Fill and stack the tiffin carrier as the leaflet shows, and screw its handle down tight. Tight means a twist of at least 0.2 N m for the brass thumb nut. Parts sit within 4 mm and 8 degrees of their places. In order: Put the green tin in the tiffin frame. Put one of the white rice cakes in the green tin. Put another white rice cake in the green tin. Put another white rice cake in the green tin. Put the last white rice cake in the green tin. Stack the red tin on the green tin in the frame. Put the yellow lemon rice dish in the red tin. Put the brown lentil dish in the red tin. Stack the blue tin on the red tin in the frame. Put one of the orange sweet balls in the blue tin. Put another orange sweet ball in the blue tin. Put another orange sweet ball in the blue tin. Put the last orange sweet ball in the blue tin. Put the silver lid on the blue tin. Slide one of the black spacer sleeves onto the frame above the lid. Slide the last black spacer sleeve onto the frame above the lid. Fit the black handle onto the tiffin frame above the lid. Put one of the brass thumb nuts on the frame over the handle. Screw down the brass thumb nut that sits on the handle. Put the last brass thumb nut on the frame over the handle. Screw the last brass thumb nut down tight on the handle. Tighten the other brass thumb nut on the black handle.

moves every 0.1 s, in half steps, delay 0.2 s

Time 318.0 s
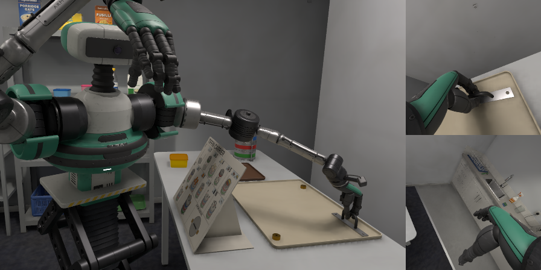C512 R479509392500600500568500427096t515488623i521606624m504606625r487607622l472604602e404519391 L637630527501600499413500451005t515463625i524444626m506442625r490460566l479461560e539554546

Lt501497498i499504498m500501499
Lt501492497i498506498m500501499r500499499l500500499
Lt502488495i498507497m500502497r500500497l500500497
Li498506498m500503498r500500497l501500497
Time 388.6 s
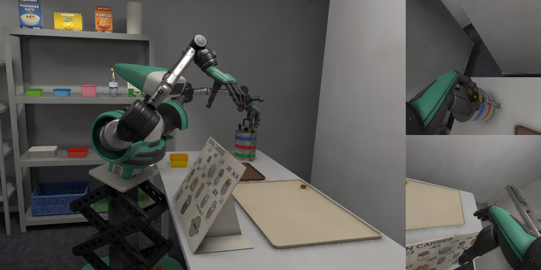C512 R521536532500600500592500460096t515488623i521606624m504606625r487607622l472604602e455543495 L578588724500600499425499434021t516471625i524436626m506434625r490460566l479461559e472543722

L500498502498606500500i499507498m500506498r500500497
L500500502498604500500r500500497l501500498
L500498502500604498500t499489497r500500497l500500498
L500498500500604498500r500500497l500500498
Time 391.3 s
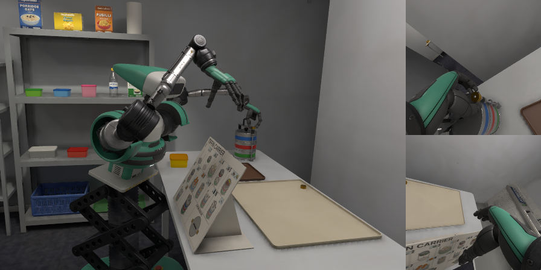C512 R521536532500600500592500460096t515488623i521606624m504606625r487607622l472604602e455543495 L578587724500600499406500465027t516474624i524432626m506432625r490458557l478459552e469547724

L500502500502456500500t500495500i499500500l500500503
L498502502500546500500t500496500i499499499
L496500503498598500500t500497499i499504499m500502500
L495498505498608500500t500492498i500508499m500504499r500500498l501500498
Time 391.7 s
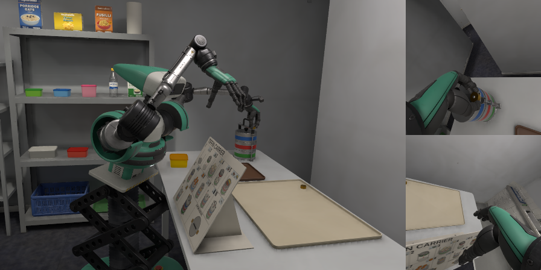C512 R521536532500600500592500460096t515488623i521606624m504606625r487607622l472604602e455543495 L578588723500600500431500428022t515470625i524435626m506431625r490459566l479461560e476541721

L499500504500606500500t500488496i499510498m500506498r500500497
L501500504500604498500r500500497l501500497
L501498504500606498500t499492498i499505499m500503499l500500499
L501498504500614500500t500498500i500501500m499500500r500500501l500500501
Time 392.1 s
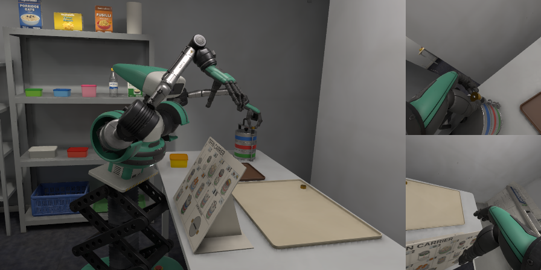C512 R521536532500600500592500460096t515488623i521606624m504606625r487607622l472604602e455543495 L578587723500600500400500496019t516469624i524437626m506433625r490459564l479461558e469548724

L503496504498598498500t500501500i500498500m500498500r500500502
L502496502498514498500i500498500m500497500
L500498500500430500500t498501500i500497500
L496498499500396500500t498501499i500497500m500497500
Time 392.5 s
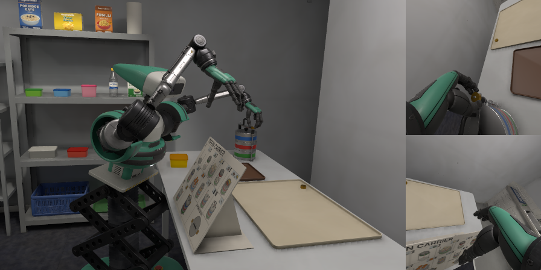C512 R521536533500600500592500460096t515488623i521606624m504606625r487607622l472604602e455543495 L578587724500600499416501554024t519472625i524435626m506432625r490459564l479461558e479559725

L497498496500394498500m500499501
L501498496500396498500t500501500m500501500e477444486
L504500497500396498500m500503500
L502500500500392498500t498496500i499508499m500505500r500500502l500500501
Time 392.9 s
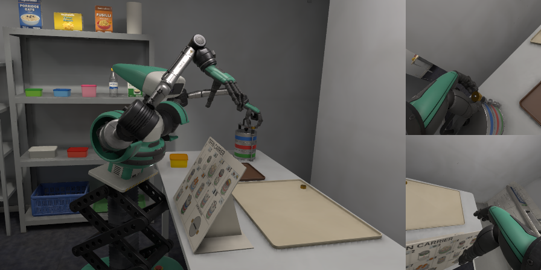C512 R520535532500600500592500460096t515488623i521606624m504606625r487607622l472604602e455543495 L577587724500600500400500490027t517473624i524432626m506429625r490459565l479461558e470550725

L502500498500386500500m500505500
L502500500500434500500t499495500i500502500m500505500r500500501
L498502500500526500500t501500500i500503499m500502499
L494500503498590500500t502494499i499504499m500503499r500500499l500500499
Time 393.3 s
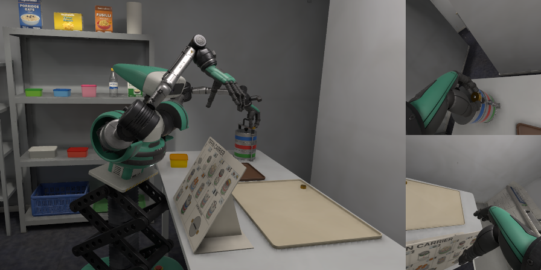C512 R521536532500600500592500460096t515488623i521606624m504606625r487607622l472604602e455543495 L578587723501600500436500424021t514471625i524436626m506433626r490459566l479461559e476540720

L494500503498606500500t501489497i499506498m500505498r500500497l501500497
L498500500500606500500t500487496i498509498m500506498
L500500500500606500500t499489496r500500497l501499497
L500500502500606500500t498490497m500506498r500500497
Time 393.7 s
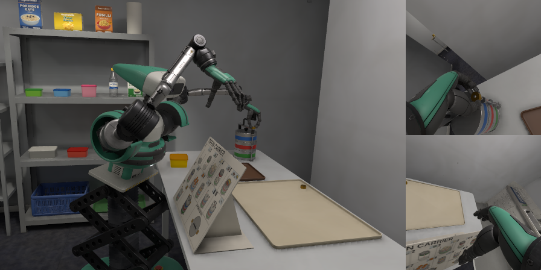C512 R520535533500600500592500460096t515488623i521606624m504606625r487607622l472604602e455543495 L578587724500600499404500473020t517469624i524435626m506434625r490460564l479461557e469545723

L500500502498604500500t498489497l500500498
L500500502498600500500t499491497i499506498m500504498r500500498l500500498
L502498500498566498500t500496499i500502499m500501499r500500501l501500500
L502498500498526498500t501500500i500499500m500499500l500500501
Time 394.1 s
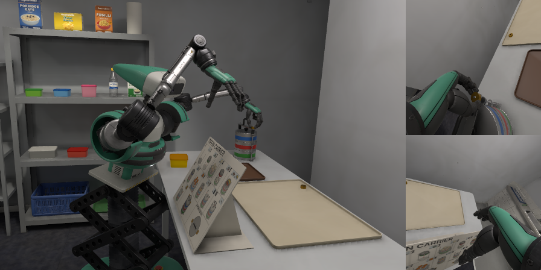C512 R521535532500600500592500460096t515488623i521606624m504606625r487607622l472604602e455543495 L578587724500600500412500547020t516470624i524437626m506435625r490460561l479460555e475556726

L500496500t499500500i500498501m500498501
Lt499501499i500498500m500497500
L500500500500500502500t499501500i500498500m500497500
L500500500t499504500i500494500m500495500l501500501
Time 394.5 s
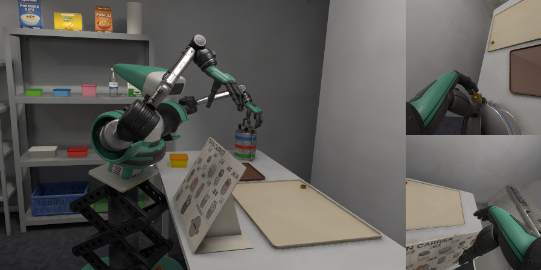C512 R521535532500600500592500460096t515488623i521606624m504606625r487607622l472604602e455543495 L578587724501600499423502564023t517472625i524435626m506434625r490460562l479460555e482560725

Lt498505500i500495499m500498500r500500502l500500502
Lt498503500i500497499m500499500
L500496500r500500502l500500502
L500476500r500500502
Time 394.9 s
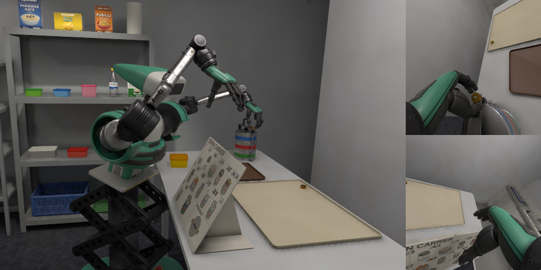C512 R521536532500600500592500460096t515488623i521606624m504606625r487607622l472604602e455543495 L578587724500600499423501564032t516477624i524430626m506429625r490460563l479460557e483560725

L501452496l500500502
L511448470
L524462439t500502500i500498500m500498500
L536490413500504500500t500503500m500497500
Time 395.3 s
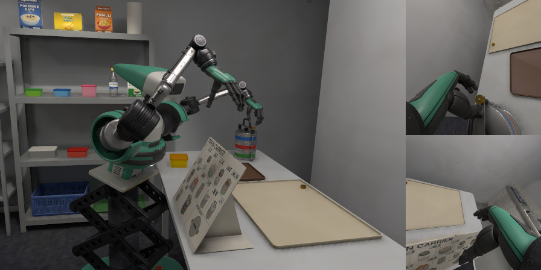C512 R521535533500600500592500460096t515488623i521606624m504606625r487607622l472604602e455543495 L578580723500600499423501564033t515477624i524429625m506429625r490460565l478460559e485561724

L544516399500506500500i500498500
L545530393500510500500
L545534393500512500500
L545538395500512498500
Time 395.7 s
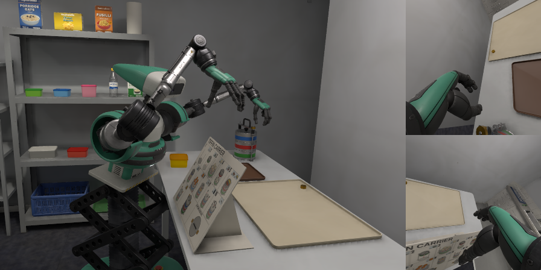C512 R521536532500600500592500460096t515488623i521606624m504606625r487607622l472604602e455543495 L587581701500600499426500568038t515480624i524427625m506427625r490460566l478460559e495565721

L543542395500510498500
L543542395500510500500
L543544395500508500500
L544544397500508498500
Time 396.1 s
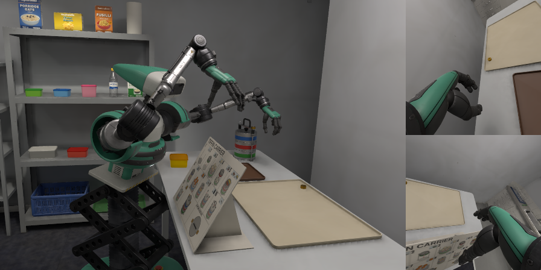C512 R521535532500600500592500460096t515488623i521606624m504606625r487607622l472604602e455543495 L597589678500600499432500573038t515480624i524427625m506427625r490460566l478460559e507572714

L544544397500510498500e551524451
L544544397500510498500
L542546398500510498500
L542550400500510500500
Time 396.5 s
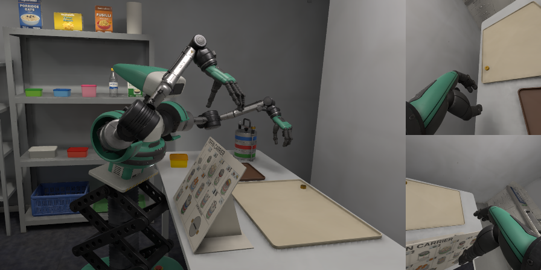C512 R521535532500600500592500460096t515488623i521606624m504606625r487607622l472604602e455543495 L605598659500600499437500577038t515480624i524427625m506427625r490460566l478460559e515577706

L542552400500512500500
L542554402500512498500
L541554406500508498500
L535554417500504498500
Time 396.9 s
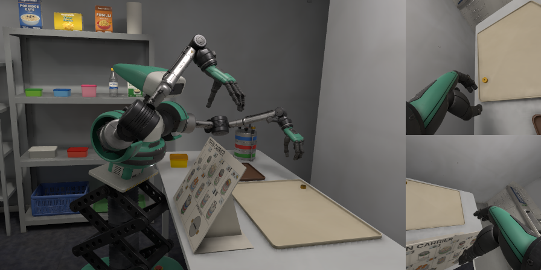C512 R521536532500600500592500460096t515488623i521606624m504606625r487607622l472604602e455543495 L613608637499600499443500582038t515480624i524427625m506427625r490460566l478460559e526582691

L531552430
L524552447
L516548463
L509542480
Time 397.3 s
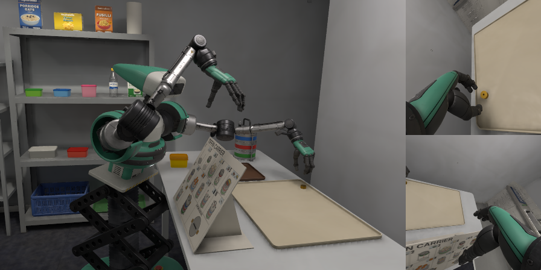C512 R521536532500600500592500460096t515488623i521606624m504606625r487607622l472604602e455543495 L621621618499600499446501584038t515480624i524427625m506427625r490460566l478460559e533585671

L505534493
L502522500
hold
hold
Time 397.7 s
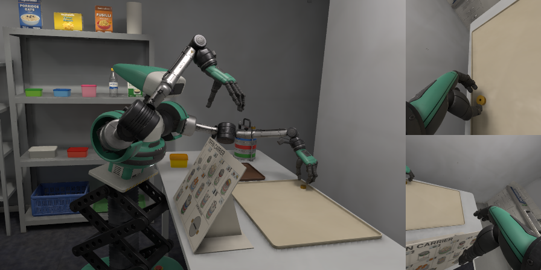C512 R521536532500600500592500460096t515488623i521606624m504606625r487607622l472604602e455543495 L622629615500600499446501584038t515480624i524427625m506427625r490460566l478460559e534587667

hold
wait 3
L498500502
hold
hold
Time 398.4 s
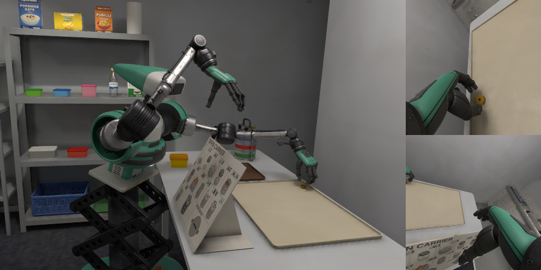C512 R521536532500600500592500460096t515488623i521606624m504606625r487607622l472604602e455543495 L622629616500600499446501584038t515480624i524427625m506427625r490460566l478460559e534587668

L500498500
hold
L500500500
L500506500
L498510500
L498510500
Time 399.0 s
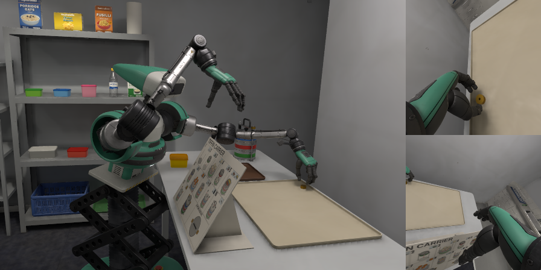C512 R521536532500600500592500460096t515488623i521606624m504606625r487607622l472604602e455543495 L622629616500600499446501584038t515480624i524427625m506427625r490460566l478460559e534587668

L500510500
L500512500
L500512500
L500510502
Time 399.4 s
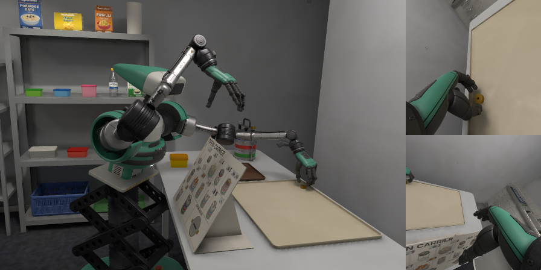C512 R521536532500600500592500460096t515488623i521606624m504606625r487607622l472604602e455543495 L622632616500600499446501584038t515480624i524427625m506427625r490460566l478460559e533589668

L500510502
L498510500
L498510500
L500510500
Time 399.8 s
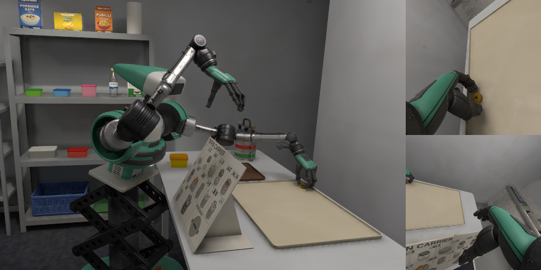C512 R521536532500600500592500460096t515488623i521606624m504606625r487607622l472604602e455543495 L622634616500600499446501584038t515480624i524427625m506427625r490460566l478460559e533589667

L500510500
L500500500
hold
hold
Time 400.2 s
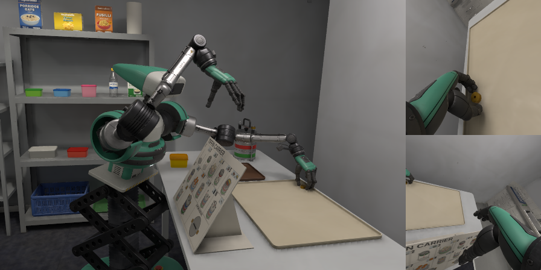C512 R520535532500600500592500460096t515488623i521606624m504606625r487607622l472604602e455543495 L622635616500600499445501584039t515480624i524427625m506427625r490460566l478460559e533590667

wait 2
Lt500499500
Lt500495500i500504500m500504500
L500498500i500505500m500505500
Lt500495500i500505500m500505500
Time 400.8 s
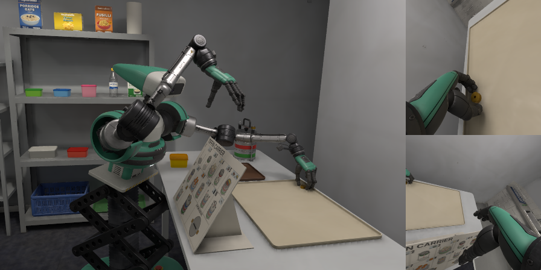C512 R521536532500600500592500460096t515488623i521606624m504606625r487607622l472604602e455543495 L622635616500600499445501584039t515480624i524427625m506427625r490460566l478460559e533590667

Lt500495500i500505500m500505500
Lt500496500i500505500m500505500
Lt500495500i500505500m500505500
Lt500495500i500505500m500505500
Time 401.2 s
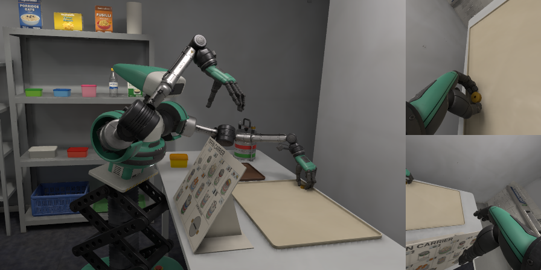C512 R521536532500600500592500460096t515488623i521606624m504606625r487607622l472604602e455543495 L622635616500600499445501584028t515475625i524433625m506433625r490460566l478460559e533590667

Lt500497500i500501500m500501500
Lt500490497i499504498m500503498r500500499l501500499
Lt501482494i498508497m500507496r500500497l501500497
Lt502479493i498510497m500509496
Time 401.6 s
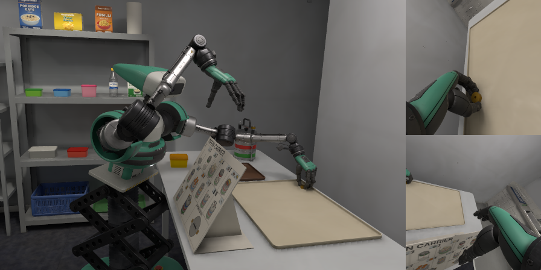C512 R521536532500600500592500460096t515488623i521606624m504606625r487607622l472604602e455543495 L622635616500600499445501584022t515473625i524436626m506436626r490460566l478460559e533590667

Lt502481494r500500497l501500497
Lt502481494i498510497m499510496r500500497
Ll500500498
Lr500500497l500500498
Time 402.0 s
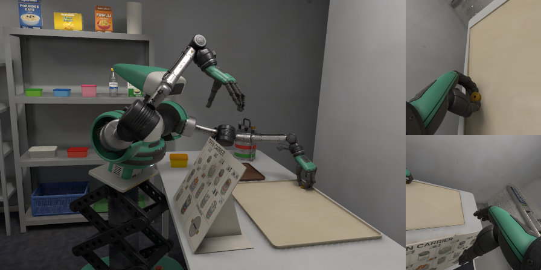C512 R521536532500600500592500460096t515488623i521606624m504606625r487607622l472604602e455543495 L622635616500600499445501584019t515471624i524437625m506436625r490460561l479460555e533590667

L498490500
L498462500r500499497l500499498
L498430502
L497404507
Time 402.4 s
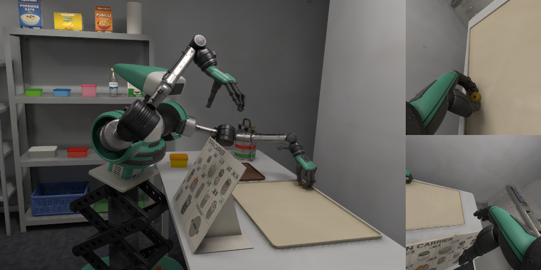C512 R521536532500600500592500460096t515488623i521606624m504606625r487607622l472604602e455543495 L622634616500600499446501584019t515471624i523437625m506436625r490460559l479460554e533590667

L492388515r499499499l500499499
L488380526
L481382544
L472394562500496500500r500499499l500500499
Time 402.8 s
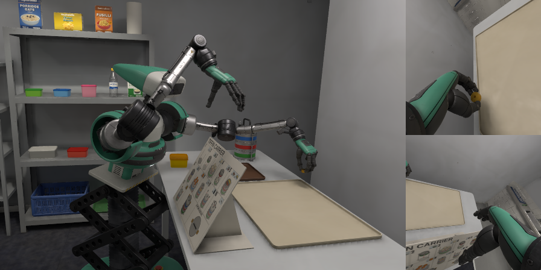C512 R521536532500600500592500460096t515488623i521606624m504606625r487607622l472604602e455543495 L621613618500600499446501584019t515471624i523437625m506437625r490459557l478459552e534583670

L465412583500490500500e479476570
L458438600500486502500e468486585
L452460612500486502500e456496590
L448472616498486502500
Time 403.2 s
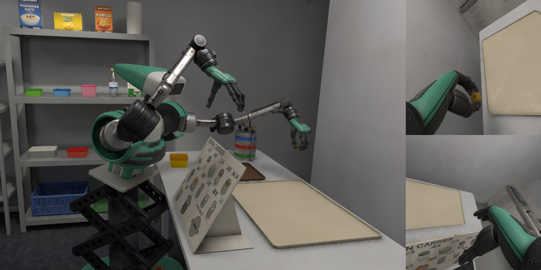C512 R521536532500600500592500460096t515488623i521606624m504606625r487607622l472604602e455543495 L614591636501600499440501580019t515471624i523437625m506437625r490458556l478459551e530576685

L449474618498486502500
L449474618500488502500
L449474618500488502500
L449476618500488502500
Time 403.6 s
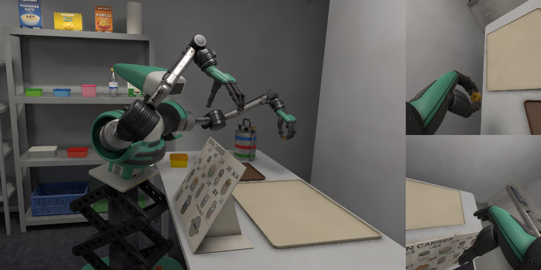C512 R521536532500600500592500460096t515488623i521606624m504606625r487607622l472604602e455543495 L605586658501600499433502575019t515471624i523437625m506437625r490458556l478459551e521576699

L449476618500488502500
L449474618500488502500
L451474618500488500500
L450474616500488500500
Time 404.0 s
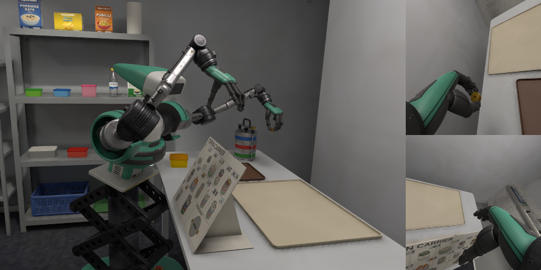C512 R521536532500600500592500460096t515488623i521606624m504606625r487607622l472604602e455543495 L595580683501600499427501568019t515471624i523437625m506437625r490458556l478459551e507571713

L448474616500488502500e441470526
L448474616500488502500e452478518
L451474618500488500500e460486513
L450474616500488500500
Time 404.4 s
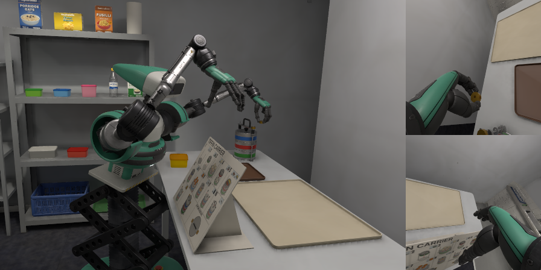C512 R521536532500600500592500460096t515488623i521606624m504606625r487607622l472604602e455543495 L584575708501600499421501561019t515471624i523437625m506437625r490458556l478459551e493564721

L448474616500488502500
L450476616502486502500
L454480611502486502500
L456488603502486502500
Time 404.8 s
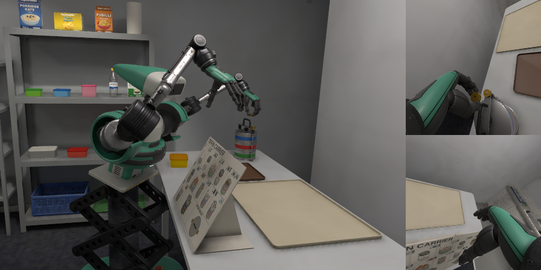C512 R521535532500600500592500460096t515488623i521606624m504606625r487607622l472604602e455543495 L574569734501600498416502554019t515471624i523437625m506437625r490458556l478459551e487561723

L460504590500488502500
L469522570
L480534548
L492538526
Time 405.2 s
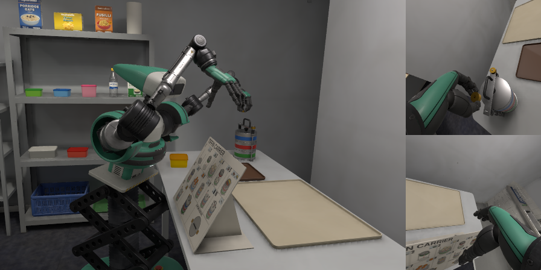C512 R521536532500600500592500460096t515488623i521606624m504606625r487607622l472604602e455543495 L565569755501600498411501546019t515471624i523437625m506437625r490458556l478459551e489559723

L497534509
L500518500
hold
hold
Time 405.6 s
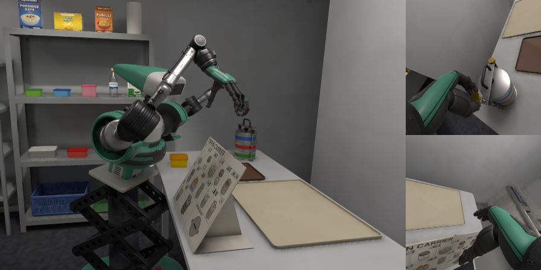C512 R521536532500600500592500460096t515488623i521606624m504606625r487607622l472604602e455543495 L563576760500600499411501546019t515471624i523437625m506436625r490458556l478459551e487561723

hold
hold
L498500500
L498504500
L498506500
